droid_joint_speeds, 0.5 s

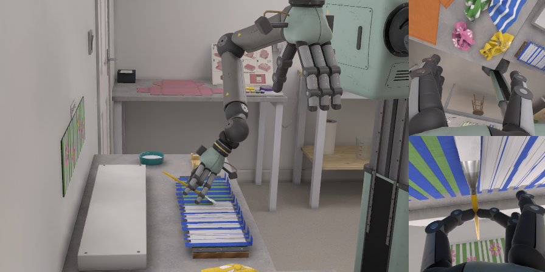R joints 51 63 -112 118 13 -59 14, 452 -294 75, 62 -10 -78, 25 96 7, 2, tips 0 -12 129, 23 78 145, 0 7 130, -23 77 145. L joints -32 144 27 82 -78 46 -156, 547 423 528, 0 0 -100, 0 -100 0, 126, tips 0 76 145, 23 -74 147, 0 -74 147, -23 -74 147. Torso joints 867. Base. Camera 1093 1246 720, -39 -88 -27, -92 40 3

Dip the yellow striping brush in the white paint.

[0.09, -0.07, 0.28, -0.31, -0.61, 0.26, 0.35, 1.00, 0.000, 0.000, 0.000, 0.000, 0.000, 0.000, 0.000, 0.000, 0.000, 0.000, 0.000, 0.000, 0.00, 0.00, 0.00, 0.00, 0.00, 0.00, 0.00, 0.00, 0.000, 0.000, 0.000, 0.000, 0.000, 0.000, 0.000, 0.000, 0.000, 0.000, 0.000, 0.000, -0.001, 0.000, 0.000, 0.000]
